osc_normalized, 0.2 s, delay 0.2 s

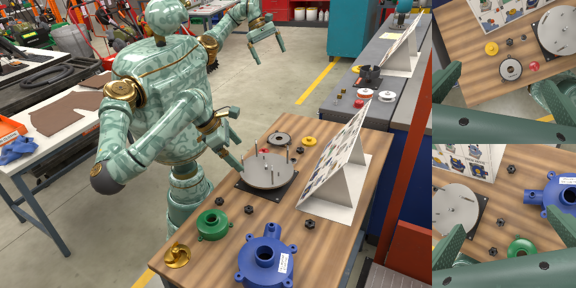R 457 -196 1183, 39 33 -86, 55 -83 -7, 110. L 301 341 1270, 47 -10 -88, -54 -82 -19, 110. Base. Camera 864 -778 1717, -53 63 -57, 82 56 -13

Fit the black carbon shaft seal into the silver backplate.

[0.003, -0.171, -0.089, -0.029, -0.060, -0.353, -1.00, 0.000, 0.000, 0.000, 0.000, 0.000, 0.000, -1.00, 0.000, 0.000, 0.000]
